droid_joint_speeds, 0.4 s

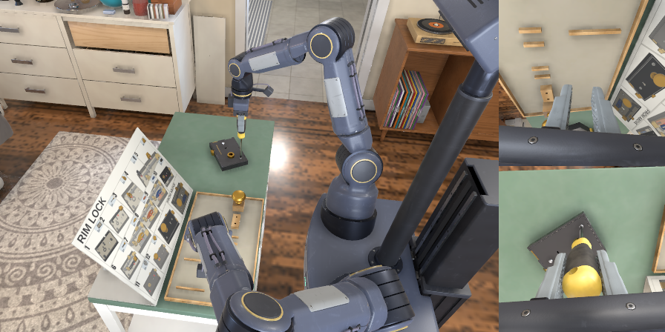R joints -4 22 -39 93 -3 60 -34, 421 -432 182, 0 1 -100, -6 100 1, 33. L joints 22 49 50 111 -57 34 -33, 452 3 116, 16 -49 -86, 98 -2 19, 22. Torso joints 565. Base. Camera 290 564 948, 7 -72 -69, -99 -12 3

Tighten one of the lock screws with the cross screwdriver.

[-0.39, 0.17, -0.56, 0.01, 0.31, 0.00, 1.93, 1.00, 0.00, 0.00, 0.00, 0.00, 0.00, 0.00, 0.00, 0.80, 0.001, 0.000, 0.000, 0.000]
